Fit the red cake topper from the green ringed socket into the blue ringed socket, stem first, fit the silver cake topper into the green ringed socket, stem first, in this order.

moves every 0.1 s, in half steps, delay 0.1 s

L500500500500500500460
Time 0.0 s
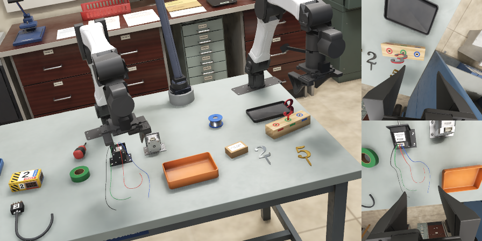C530 R440661501501600500594499534075 L579661551499600499593501536075

L494494499498486500460
L482486498496464500460
L470478496494436497481
L461476493492412499500
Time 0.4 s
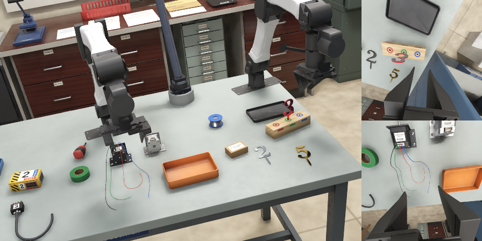C530 R440661501501600500594499534075 L578660551500600498591501541032

L457480489494394499500
L458486485496384502500
L460492479496380502500
L463496475498378502500
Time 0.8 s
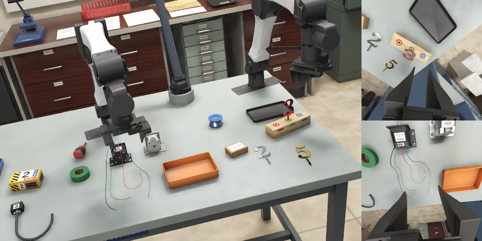C530 R440661501501600500594499534075 L572657551501600496566503575032

L467500472498376502500
L474504469498376502500
L480506467500374502500
L486510468500374502500
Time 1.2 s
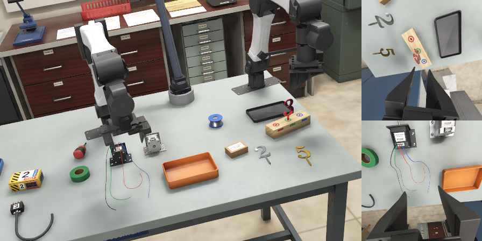C530 R440661501501600500594499534075 L566657549501600497519503598032

L491514473502386500500
L496516479502406500500
L500518484502432498500
L503516488502456498500
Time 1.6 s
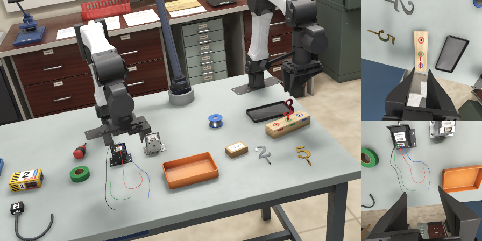C530 R440661501501600500594499534075 L564660546500600500467500594032

L503512490
L505506491
L505504493500492498500
hold
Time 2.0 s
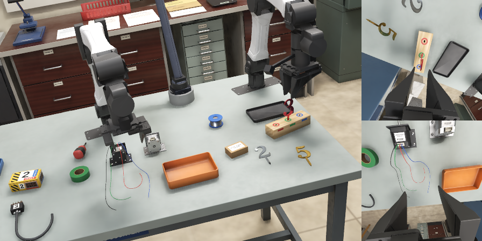C530 R440661501501600500594499534075 L564661546500600501458499591032

hold
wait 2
L503506488494496497500
L504512484490496497500
L499524488492496499500
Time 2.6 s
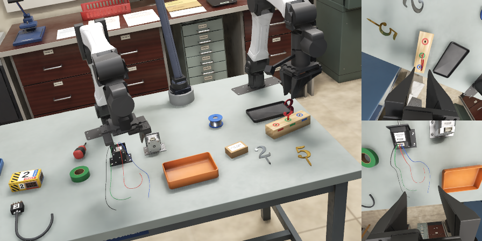C530 R440661501501600500594499534075 L564661545500600501458499591032

L497528496496496500500
L497524496
L498514496
hold
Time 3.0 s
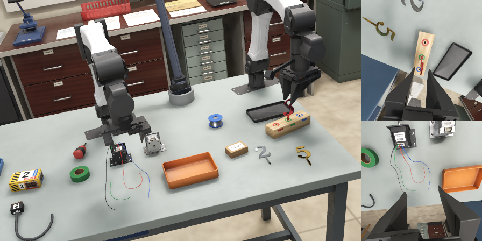C530 R440661501501600500594499534075 L563666546500600501457499590032

L501500492496498500468
L501498494
hold
hold
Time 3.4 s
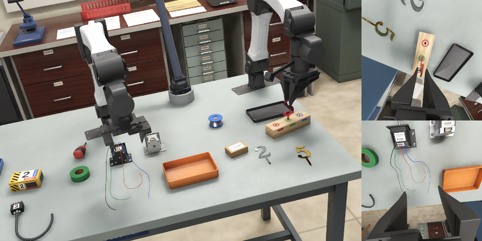C530 R440661501501600500594499534075 L563666545500600500457500590003

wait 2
L498492504502498500500
L497486512506498503500
L496478514
L496474516
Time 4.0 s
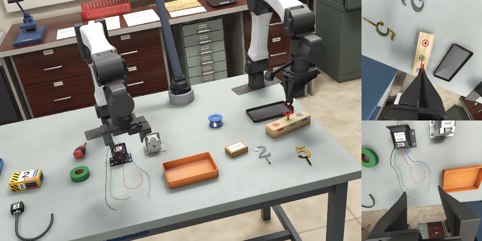C530 R440661501501600500594499534075 L563665545500600500457500590003

L496474516508500501500
L500472518508502501500
L516468520506506497500
L534466522505508493500
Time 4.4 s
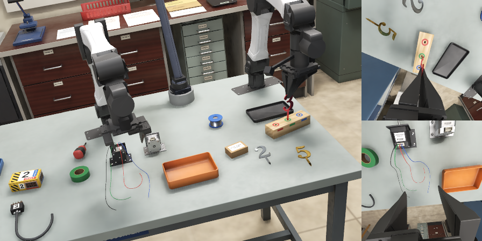C530 R440661501501600500594499534075 L563661546500600501456499590003

L551472528503506490500
L563482532503502490500
L553494529503500490500
L538502519
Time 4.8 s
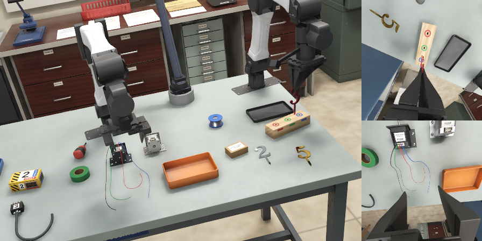C530 R440661501501600500594499534075 L570658549503600502456500590003

hold
L509506505
L502504502500502500500
L498502502
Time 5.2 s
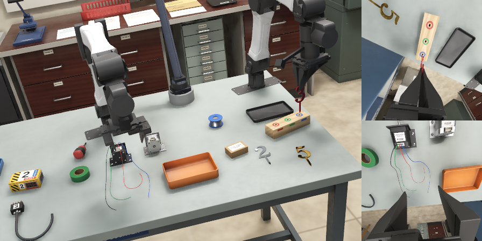C530 R440661501501600500594499534075 L574658551505600503456499590003

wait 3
L500498498
hold
hold
L500496496
hold
L502494496
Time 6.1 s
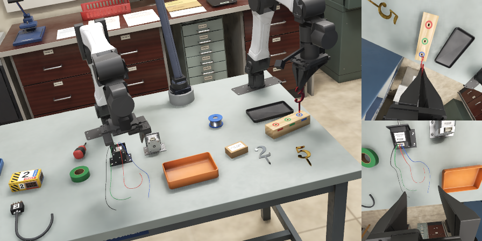C530 R440661501501600500594499534075 L573659551505600504456499590003

hold
L502496496498500500500
hold
hold
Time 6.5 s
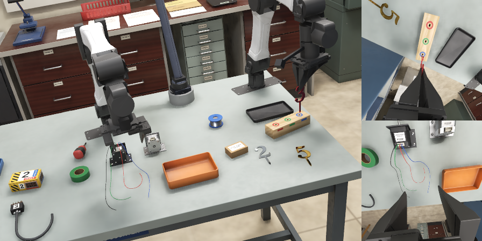C530 R440661501501600500594499534075 L574658550505600503456500590003

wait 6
L500500500
hold
hold
hold
hold
L500498500
hold
hold
hold
L500512500504502502500
L500524500508502503500
L498528500
L498524498508502503500
hold
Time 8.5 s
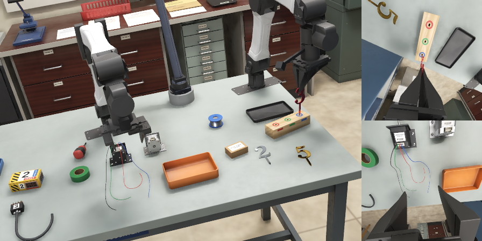C530 R440661501501600500594499534075 L574660551504600506456497590003

hold
hold
hold
L503502492494504497500
L506506487489506495500
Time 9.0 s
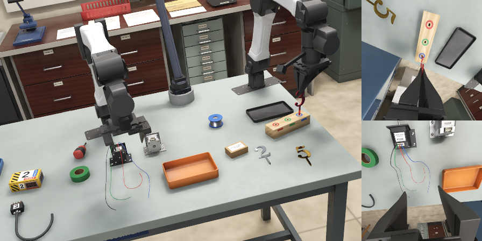C530 R440661501501600500594499534075 L573662550503600507456495590003

L505514489487506492500
L505518493
L504522497493506495500
L502522498
